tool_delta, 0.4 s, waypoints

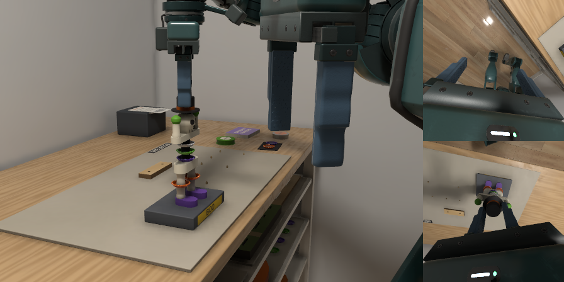R -44 107 747, 0 100 0, 2 0 -100, 36. L 74 80 367, 0 100 0, -14 0 99, 110. Base. Camera 1165, 0 24 97, 100 0 0

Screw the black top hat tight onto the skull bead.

R500500500500500398500 L500500500
